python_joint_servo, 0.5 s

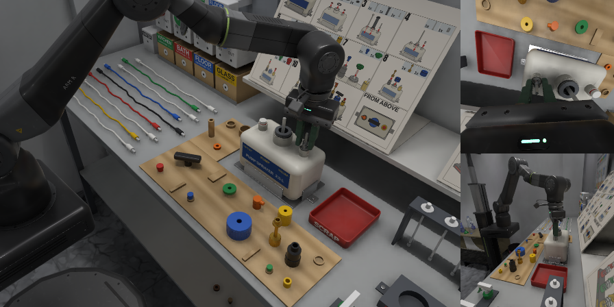R joints 31 58 47 0 75 -44, 603 -402 938, 0 1 -100, -23 97 1, 20. Torso joints 451. Base. Camera -50 -762 1510, 56 52 -65, 69 -73 1
arm.servo_j([0.541, 1.005, 0.826, 0.003, 1.313, -0.772])
arm.gripper.move(0.020)
torso.move(0.451)
base.move(0.000, 0.000, 0.000)

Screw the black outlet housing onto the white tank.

arm.servo_j([0.571, 0.953, 0.833, 0.001, 1.353, -0.923])
arm.gripper.move(0.028)
